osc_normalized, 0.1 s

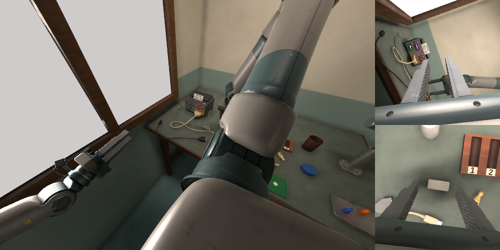R 138 -725 65, -4 -26 -97, -99 17 0, 74. L 476 -274 209, -3 -100 6, -17 6 98, 32. Camera 92 -77 592, 34 -66 -67, -89 -46 0

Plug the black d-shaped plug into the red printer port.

[-0.012, -0.005, -0.031, 0.000, 0.000, 0.000, -0.03, 0.000, 0.000, 0.000, 0.000, 0.000, 0.000, 0.50]
